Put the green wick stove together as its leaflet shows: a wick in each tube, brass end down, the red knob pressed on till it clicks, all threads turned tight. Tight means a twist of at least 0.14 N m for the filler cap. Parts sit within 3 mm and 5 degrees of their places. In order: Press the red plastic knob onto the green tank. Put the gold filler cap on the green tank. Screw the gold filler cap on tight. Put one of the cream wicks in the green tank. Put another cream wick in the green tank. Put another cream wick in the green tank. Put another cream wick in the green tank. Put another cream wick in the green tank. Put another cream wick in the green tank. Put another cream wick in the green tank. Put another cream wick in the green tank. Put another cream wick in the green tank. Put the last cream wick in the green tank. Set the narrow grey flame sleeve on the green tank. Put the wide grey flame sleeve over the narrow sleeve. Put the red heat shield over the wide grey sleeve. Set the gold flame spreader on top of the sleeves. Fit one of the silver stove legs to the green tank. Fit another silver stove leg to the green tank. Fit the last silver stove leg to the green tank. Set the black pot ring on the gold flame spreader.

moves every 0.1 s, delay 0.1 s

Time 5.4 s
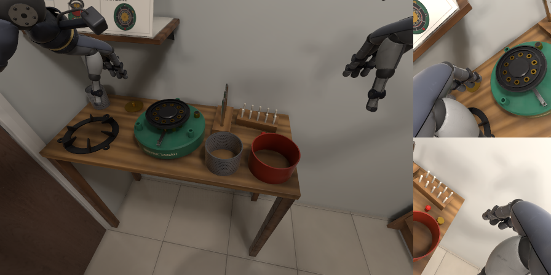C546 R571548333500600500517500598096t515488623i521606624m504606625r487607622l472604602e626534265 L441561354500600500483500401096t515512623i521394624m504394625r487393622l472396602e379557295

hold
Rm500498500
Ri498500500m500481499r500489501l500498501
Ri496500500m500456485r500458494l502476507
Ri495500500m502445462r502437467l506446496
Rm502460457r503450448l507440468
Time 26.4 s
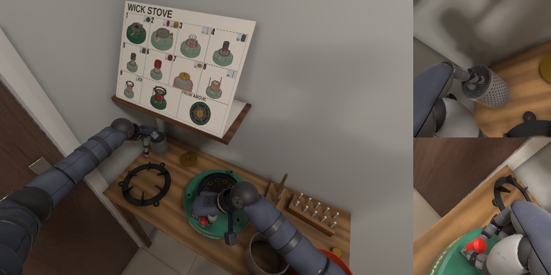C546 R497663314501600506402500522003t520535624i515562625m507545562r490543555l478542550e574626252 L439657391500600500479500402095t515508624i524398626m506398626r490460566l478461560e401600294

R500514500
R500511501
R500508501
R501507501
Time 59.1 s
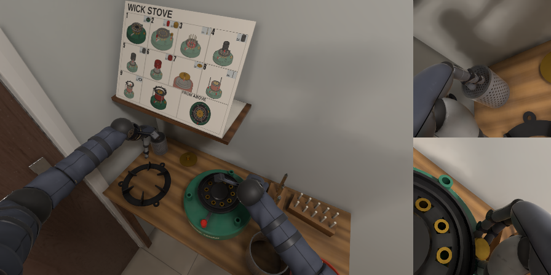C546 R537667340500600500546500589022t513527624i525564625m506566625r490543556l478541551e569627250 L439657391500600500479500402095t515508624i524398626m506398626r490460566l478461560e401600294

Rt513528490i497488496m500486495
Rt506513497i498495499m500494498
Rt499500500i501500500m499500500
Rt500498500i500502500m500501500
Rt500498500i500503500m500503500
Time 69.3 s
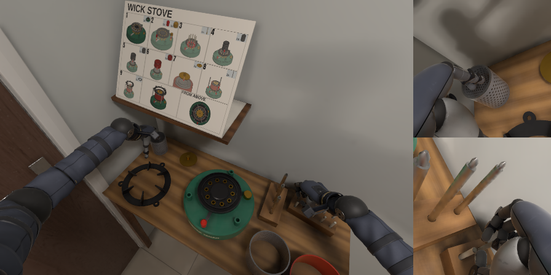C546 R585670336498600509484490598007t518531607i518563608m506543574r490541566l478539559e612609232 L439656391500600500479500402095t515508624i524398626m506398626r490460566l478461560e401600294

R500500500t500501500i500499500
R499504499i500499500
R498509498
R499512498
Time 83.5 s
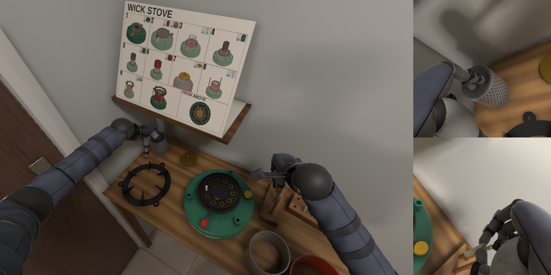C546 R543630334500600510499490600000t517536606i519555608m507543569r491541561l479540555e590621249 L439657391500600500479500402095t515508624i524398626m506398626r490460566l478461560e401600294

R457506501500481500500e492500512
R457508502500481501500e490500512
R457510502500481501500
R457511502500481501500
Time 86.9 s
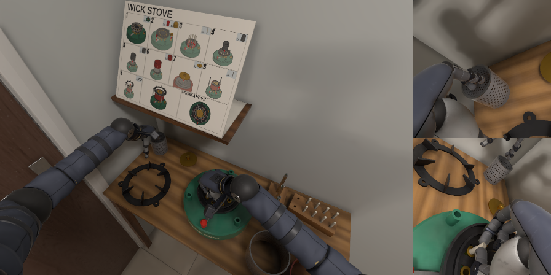C546 R500659335494600507434490575000t518536607i519555608m507543569r491541561l479540555e576623258 L439657391500600500479500402095t515508624i524398626m506398626r490460566l478461560e401600294

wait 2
Rt500501499i500499499
Rt500499500i500499500
Rt500498500i500501500
Rt500497500i499503500
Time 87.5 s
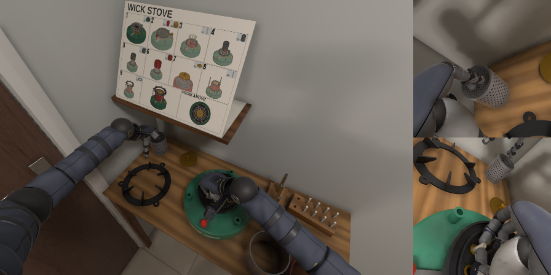C546 R500659335494600508434490575000t518535607i519555608m507543569r491541561l479540555e576623258 L439657391500600500479500402095t515508624i524398626m506398626r490460566l478461560e401600294

Rt500496500i499505500
Rt500495500i499508500m500500501r500500501l500500501
Rt500498500m500500502r500500502l500499502
Rm500499503l500499503
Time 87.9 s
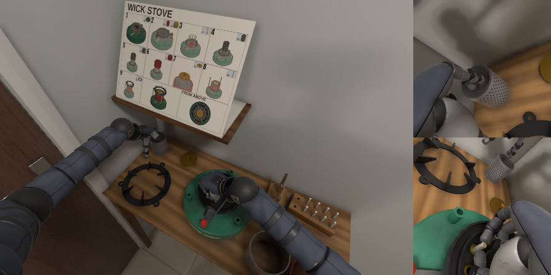C546 R500659335494600508434490575007t518530606i518562608m507543569r491541562l479540555e576623258 L439657391500600500479500402095t515508624i524398626m506398626r490460566l478461560e401600294

R500496500m500500504r499500502
R500489500r499500502l500500502
R505483500500501500500r500500502l500500502
R512480501500502500500r500500502
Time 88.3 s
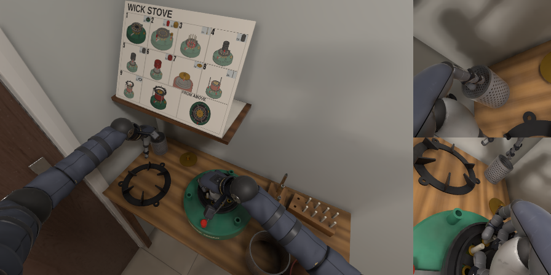C546 R500655335494599508435490575008t518530606i518564608m507543573r490541565l478539559e577622259 L439657391500600500479500402095t515508624i524398626m506398626r490460566l478461560e401600294

R525480501500504500500
R540481499499505500500m500500501
R551483496499505500500
R554484493500506500500
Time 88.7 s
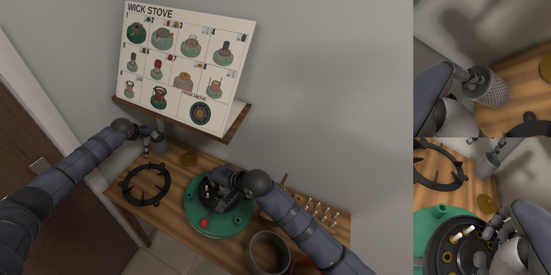C546 R513648335494600508439490579008t518530606i518564608m507543574r490541566l478539560e588619256 L439657391500600500479500402095t515508624i524398626m506398626r490460566l478461560e401600294

R555486490500506500500
R555488489500506500500
R555492489500505500500
R555497490499505500500
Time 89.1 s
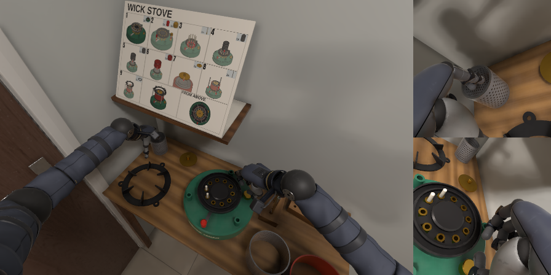C546 R536642331495599509447490584008t518530606i518564608m507543574r490541566l478539560e604614245 L439657391500600500479500402095t515508624i524398626m506398626r490460566l478461560e401600294

R555503491499505500500
R555509493500506500500
R554516495500506500500
R552523498500505500500
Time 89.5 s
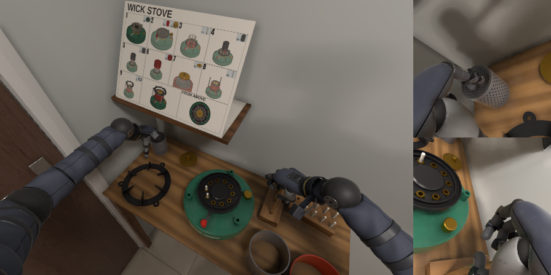C546 R560644328495599509453490588008t518530606i518564608m507543574r490541566l478539560e616605233 L439656391500600500479500402095t515508624i524398626m506398626r490460566l478461560e401600294

R549528501500505500500
R546533503500505499500
R542536505500505499500
R536538506500504500500
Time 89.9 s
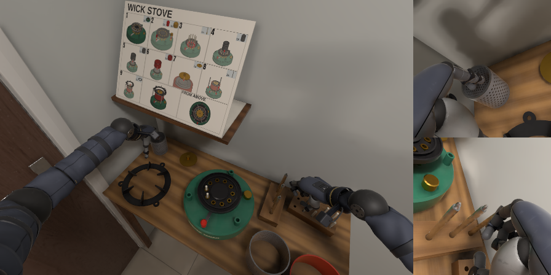C546 R582659329496600509461490591008t518530606i518564608m507543574r490541566l478539560e619602228 L439656391500600500479500402095t515508624i524398626m506398626r490460566l478461560e401600294

R527533506500504500500
R516524504
R507514502
R502505501
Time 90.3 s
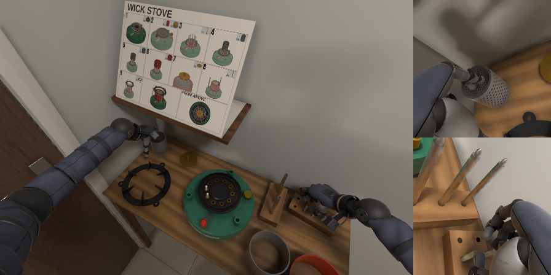C546 R590670330496600509464490593008t518530606i518564608m507543574r490541566l478539560e618603230 L439657391500600500479500402095t515508624i524398626m506398626r490460566l478461560e401600294

hold
hold
hold
R501505500i500499500
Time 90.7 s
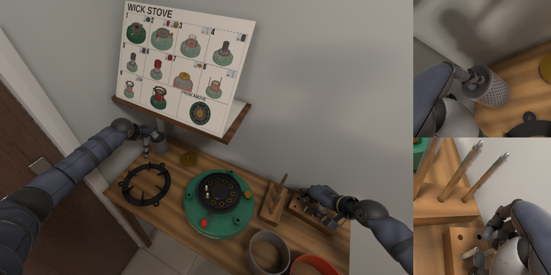C546 R590670331496600509464490593008t518530606i518564608m507543574r490541566l478539560e618603230 L439657391500600500479500402095t515508624i524398626m506398626r490460566l478461560e401600294

R501509500t500503499i501497499m500500498r500500499l501500499
R501511500t500501500i500499500m500501500r500499500l501500500
R500510500t500502499i500497499m500500499r500500499l500500499
R500507499t500500501i499500500m500500501r500500501l500500501
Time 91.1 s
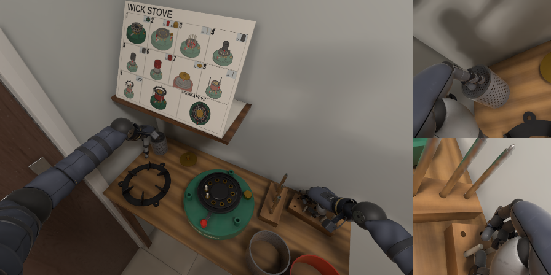C546 R591674331496600509464490593006t518532606i518562608m507543573r490540565l479539559e617605230 L439657391500600500479500402095t515508624i524398626m506398626r490460566l478461560e401600294

Ri500499500
Rt500499500i500501500
hold
Rt500504500i501496500
hold
Rt500504500i501495500
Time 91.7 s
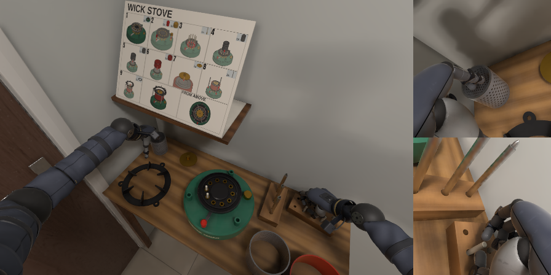C546 R591675331496600509464490593001t518534607i519559608m507543574r490541566l479539560e617605230 L439657391500600500479500402095t515508624i524398626m506398626r490460566l478461560e401600294

Rt500502500i500495500
Ri500495500
Rt500497500i500499500
Rt500500498i500499498m500500499r500500498l500500498
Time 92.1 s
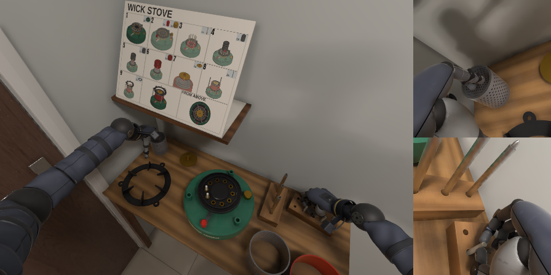C546 R591675331496600509464490593000t518536607i519555608m507543574r490541566l479539560e617605230 L439657391500600500479500402095t515508624i524398626m506398626r490460566l478461560e401600294

Rm500500497r500500497
R500499500t500503499i500497499r500500497l501500497
R500493500t500502500m500500497r500500497
R500485500m500500497l501501498
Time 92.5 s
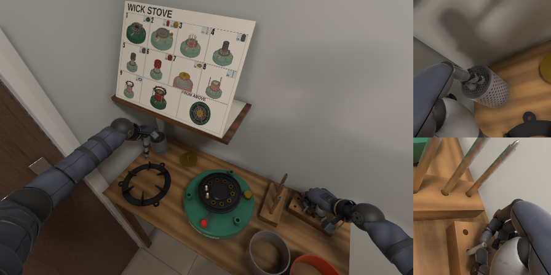C546 R591674331496600509464490593000t517535606i519554608m507543571r490540563l479539557e617605230 L439657391500600500479500402095t515508624i524398626m506398626r490460566l478461560e401600294

R500474500r500501498l500501498
R499466500t500503499
R492461502500499500500
R483461503500497500500
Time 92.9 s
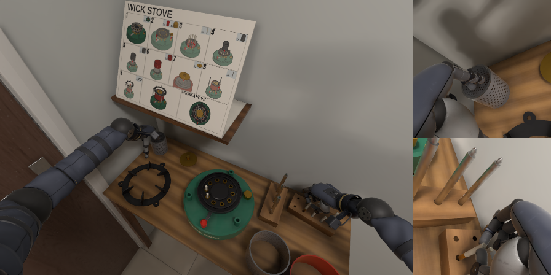C546 R590663331497600509464490593000t517535606i519554608m507543569r490541561l479540555e621600229 L439657391500600500479500402095t515508624i524398626m506398626r490460566l478461560e401600294

R471463506500496500500
R460467507500496500500
R452473509500496500500
R450478510500496500500
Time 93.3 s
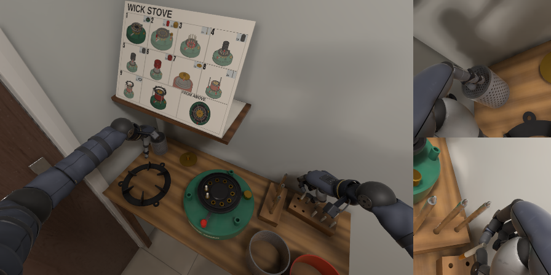C546 R577648333496599509459490591000t517535606i519554608m507543569r490541561l479540555e619602235 L439656391500600500479500402095t515508624i524398626m506398626r490460566l478461560e401600294

R448483511499496501500
R447486511500496501500
R447489511500496500500
R447492512500497500500
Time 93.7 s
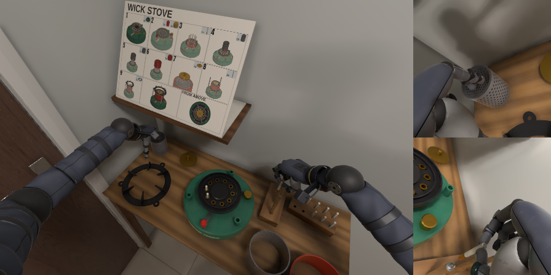C546 R552640338495600509453490588000t517535606i519554608m507543569r490541561l479540555e609609247 L439656391500600500479500402095t515508624i524398626m506398626r490460566l478461560e401600294

R446495512500497500500
R445498512500497500500
R446500512500497500500
R446503512500497500500
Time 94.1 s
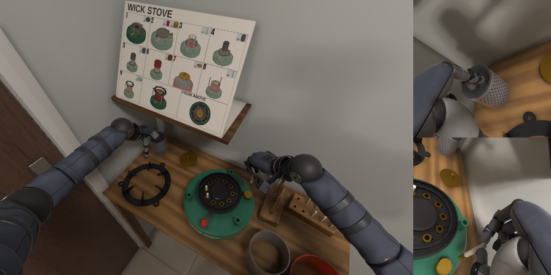C546 R531639343495600508450490586000t517535606i519554608m507543569r490541561l479540555e594614260 L439657391500600500479500402095t515508624i524398626m506398626r490460566l478461560e401600294

R447506512501498500500
R449508511501498500500
R457509509501498501500
R467510507500498501500
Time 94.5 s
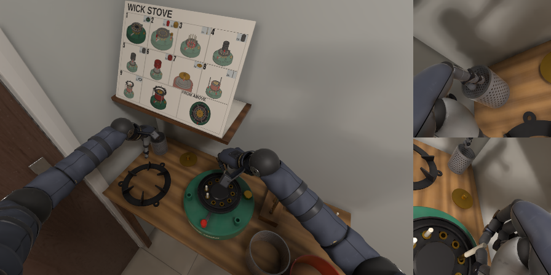C546 R509642348495600508447490584000t517535606i519554608m507543569r490541561l479540555e578616269 L439657391500600500479500402095t515508624i524398626m506398626r490460566l478461560e401600294

R482510504
R493509501
hold
hold
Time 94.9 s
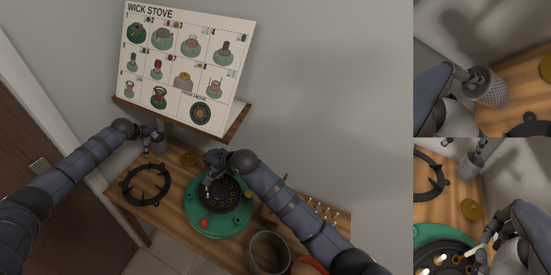C546 R502646349494600508446490583000t517535606i519554608m507543569r490541561l479540555e573617270 L439657391500600500479500402095t515508624i524398626m506398626r490460566l478461560e401600294

R501500500
hold
hold
R500502499
R500503498
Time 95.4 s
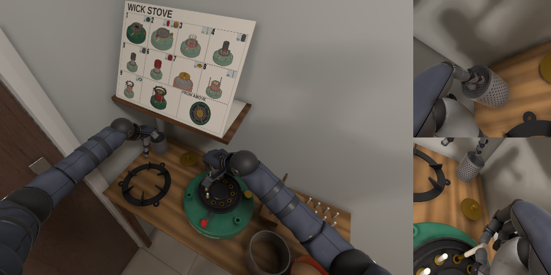C546 R502646349494600508446490583000t517535606i519554608m507543569r490541561l479540555e574617269 L439657391500600500479500402095t515508624i524398626m506398626r490460566l478461560e401600294

hold
hold
hold
R499503500
R499506500
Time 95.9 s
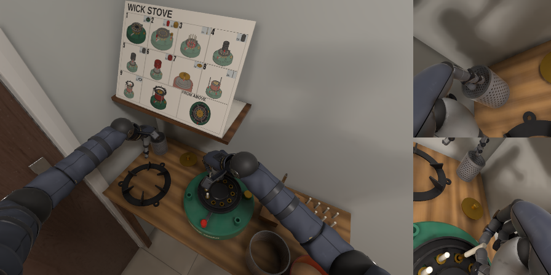C546 R502647349494600508446490583000t517535606i519554608m507543569r490541561l479540555e574617269 L439657391500600500479500402095t515508624i524398626m506398626r490460566l478461560e401600294

hold
hold
hold
R501511500
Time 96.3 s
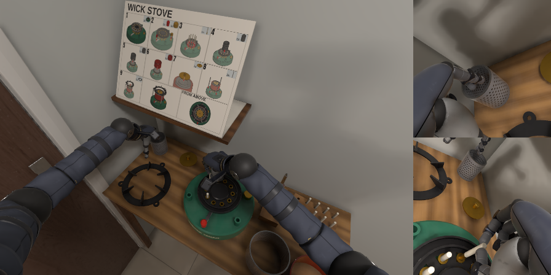C546 R502649349494600508446490583000t517535606i519554608m507543569r490541561l479540555e573618269 L439657391500600500479500402095t515508624i524398626m506398626r490460566l478461560e401600294

R501523500t501502500
R500527500
R500522500
R500513499
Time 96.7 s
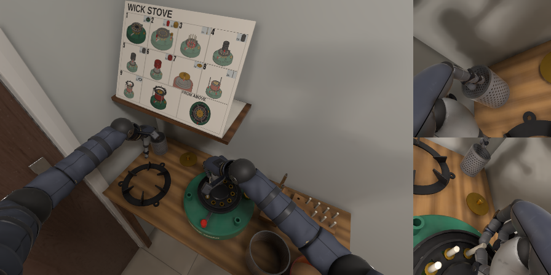C546 R502657349494600508446490583000t518535607i519554608m507543569r490541561l479540555e572619266 L439657391500600500479500402095t515508624i524398626m506398626r490460566l478461560e401600294

hold
hold
hold
hold
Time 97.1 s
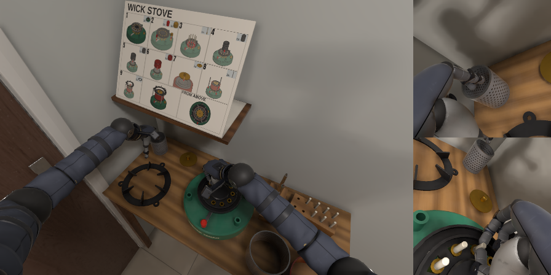C546 R502659349494600508446490583000t518535607i519554608m507543569r490541561l479540555e572620266 L439657391500600500479500402095t515508624i524398626m506398626r490460566l478461560e401600294

Rt500501499i500499499
Rt499500500i500499500
Rt500498500i500502500
Rt500497500i499503500
Rt501496500i500504499
Rt500495501i499507500m500500501r500500501l500500501
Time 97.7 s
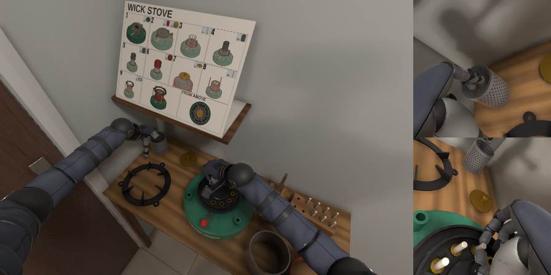C546 R502659349494600508446490583003t518532607i518557608m507543569r490541561l479540555e572620266 L439657391500600500479500402095t515508624i524398626m506398626r490460566l478461560e401600294

Rt500498500m500500502r500500502l500500502
Rm500500504
Rm499500504r500500502l500500502
Rr500500502
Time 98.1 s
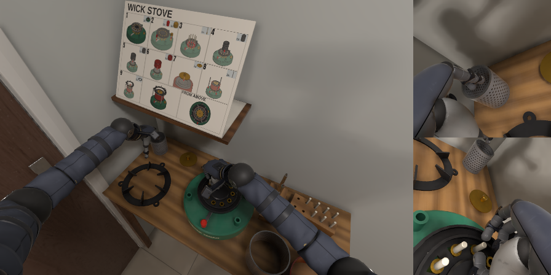C546 R502659349494600508446490583008t518530607i518563608m507543572r490541563l478540557e572620266 L439657391500600500479500402095t515508624i524398626m506398626r490460566l478461560e401600294

R500497500r500500502
R500491500l500499501
R504484501500501500500r500499501
R510478501500502499500m500500501r500499501
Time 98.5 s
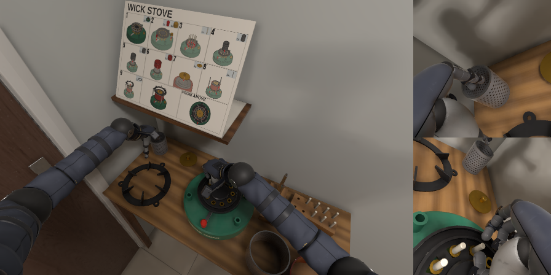C546 R502657349494599508446490583008t518530607i518563608m506543573r490541565l478540559e573619267 L439657391500600500479500402095t515508624i524398626m506398626r490460566l478461560e401600294

R521477500500503500500l501500501
R535479498500504500500
R546483496500505500500
R550486494500505500500
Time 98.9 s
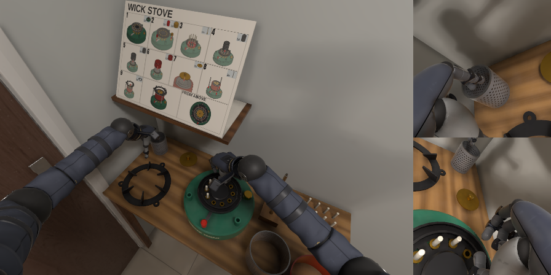C546 R514648349495599509450490586008t518530607i518564608m506543574r490540566l479539560e582617264 L439657391500600500479500402095t515508624i524398626m506398626r490460566l478461560e401600294

R551489492500505500500
R552490491499505500500e537490482
R552493490499505500500e537488480
R552496490500504500500
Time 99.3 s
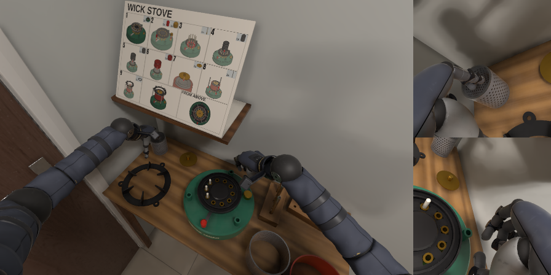C546 R538642345496600509458490590008t518530607i518564608m506543574r490540566l479539560e598614256 L439656391500600500479500402095t515508624i524398626m506398626r490460566l478461560e401600294

R552500489500504500500
R552503489500504500500
R551507490500503500500
R550512491500503500500
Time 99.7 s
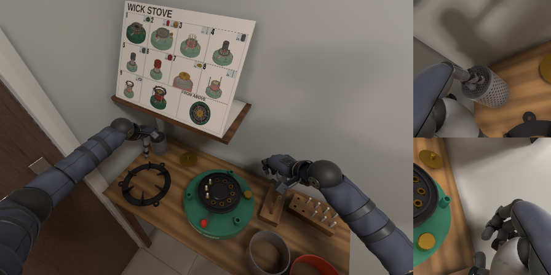C546 R558643341496599510462490592008t518530607i518564608m506543574r490540566l479539560e611608245 L439656391500600500479500402095t515508624i524398626m506398626r490460566l478461560e401600294

R550518493499503500500
R548523494499503499500
R545527496500503499500
R542532498500503500500
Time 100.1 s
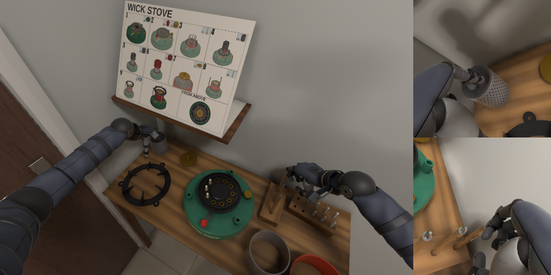C546 R581653338497600509467490594008t518530607i518564608m506543574r490540566l479539560e617603236 L439656391500600500479500402095t515508624i524398626m506398626r490460566l478461560e401600294

R539534500500503500500
R533535501500503500500
R525529502
R515521501
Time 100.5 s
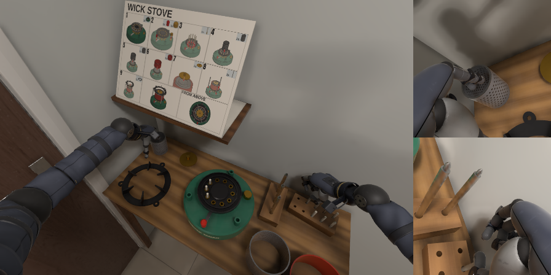C546 R594666338497600509470491595008t518530607i518564608m506543574r490540566l479539560e618603235 L439656391500600500479500402095t515508624i524398626m506398626r490460566l478461560e401600294

R507512501
hold
R500500500500501500500
hold
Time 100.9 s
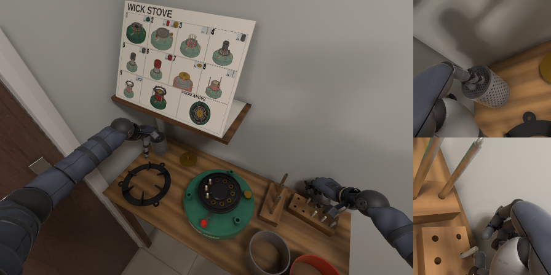C546 R597670339497600509470490595008t518530607i518564608m506543574r490540566l479539560e617604236 L439656391500600500479500402095t515508624i524398626m506398626r490460566l478461560e401600294

hold
R500505500t500502499i500498499m500501500
R500509500t500503499i500497499m500501498r500500498l500500498
R500511500t500501499i500498499m500501500r499500500l500500499
